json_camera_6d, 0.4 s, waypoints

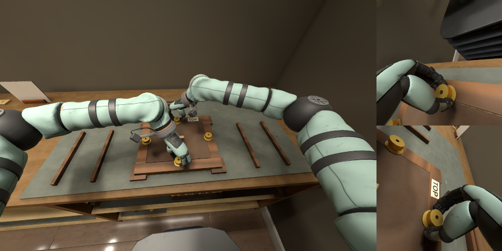R -50 -28 566, 0 66 75, -92 -30 26, 33, tips 12 17 104, 20 62 105, 6 62 105. L -33 121 437, -3 66 75, -82 -44 36, 20, tips 13 -22 105, 20 -55 105, 5 -55 105. Base. Camera 460, 2 -66 -75
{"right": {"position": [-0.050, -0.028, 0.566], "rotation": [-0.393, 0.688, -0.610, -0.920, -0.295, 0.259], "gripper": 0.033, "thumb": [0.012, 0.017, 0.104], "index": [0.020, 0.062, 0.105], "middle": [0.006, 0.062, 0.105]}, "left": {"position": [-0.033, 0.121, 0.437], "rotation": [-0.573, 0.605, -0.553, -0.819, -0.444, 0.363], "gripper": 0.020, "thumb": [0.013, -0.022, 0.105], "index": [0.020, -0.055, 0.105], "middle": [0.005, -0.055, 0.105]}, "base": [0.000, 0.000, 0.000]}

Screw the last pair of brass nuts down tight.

{"right": {"position": [-0.051, -0.028, 0.566], "rotation": [0.430, 0.682, -0.591, -0.903, 0.318, -0.291], "gripper": 0.033, "thumb": [0.012, 0.017, 0.104], "index": [0.020, 0.062, 0.105], "middle": [0.006, 0.062, 0.105]}, "left": {"position": [-0.032, 0.121, 0.436], "rotation": [-0.984, 0.118, -0.131, -0.175, -0.741, 0.648], "gripper": 0.006, "thumb": [0.014, -0.036, 0.101], "index": [0.019, -0.049, 0.104], "middle": [0.005, -0.049, 0.103]}, "base": [0.000, 0.000, 0.000]}
